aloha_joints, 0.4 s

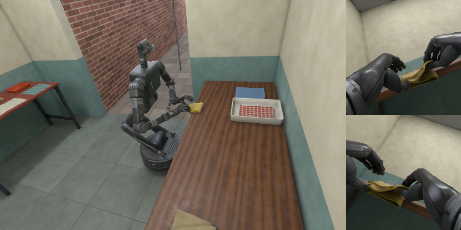R joints 15 38 -71 111 -98 -57 125, 396 -45 25, 86 40 -32, 35 0 94, 0, tips 15 44 122, 18 60 126, 4 57 125, -13 50 122, -28 52 109. L joints 9 37 -66 112 -102 -55 125, 384 47 25, 86 -39 -32, -34 0 -94, 44, tips 15 -17 125, 21 -77 126, 4 -77 126, -13 -77 122, -28 -79 109. Torso joints 251. Base. Camera 829 -1388 986, -33 74 -58, 94 31 -13
[0.165, 0.645, -1.158, 1.960, -1.778, -0.955, 2.184, 0.46, 0.015, -0.017, 0.125, 0.021, -0.077, 0.126, 0.004, -0.077, 0.126, -0.013, -0.077, 0.122, -0.028, -0.079, 0.109, 0.270, 0.664, -1.246, 1.941, -1.709, -0.997, 2.190, 0.00, 0.015, 0.044, 0.122, 0.018, 0.060, 0.126, 0.004, 0.057, 0.125, -0.013, 0.050, 0.122, -0.028, 0.052, 0.109, 0.251, 0.000, 0.000, 0.000]

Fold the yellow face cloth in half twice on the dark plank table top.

[0.169, 0.619, -1.164, 1.933, -1.788, -0.956, 2.187, 0.54, 0.015, -0.014, 0.125, 0.021, -0.079, 0.126, 0.004, -0.080, 0.126, -0.013, -0.080, 0.122, -0.028, -0.083, 0.109, 0.270, 0.663, -1.246, 1.941, -1.709, -0.997, 2.191, 0.00, 0.019, 0.072, 0.107, 0.020, 0.036, 0.117, 0.005, 0.047, 0.120, -0.013, 0.050, 0.122, -0.028, 0.052, 0.109, 0.251, 0.000, 0.000, 0.000]
